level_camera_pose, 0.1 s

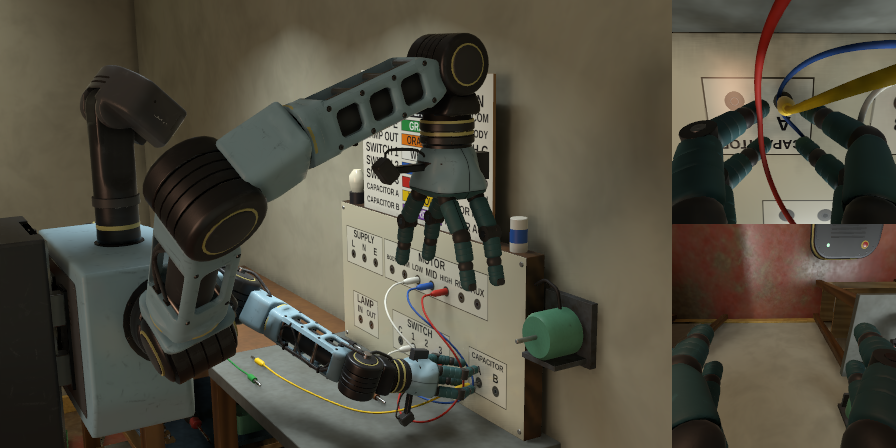R 118 248 957, 0 100 0, -46 0 89, 112, tips 19 -66 131, 19 66 131, -19 66 131, -19 -66 131. L 216 606 1515, 87 21 46, -46 -1 89, 23, tips 19 20 131, 19 -20 131, -19 -19 131, -19 18 131. Base. Camera 691, -1 20 98, 100 3 0
R529562489500600500454500589112t500500500i500500500m500500500r500500500 L554652629587521546454499589023t500500500i500500500m500500500r500500500 B500500500

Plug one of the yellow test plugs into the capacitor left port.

L553652628585527545454500589022i500501500m500499500r500501500
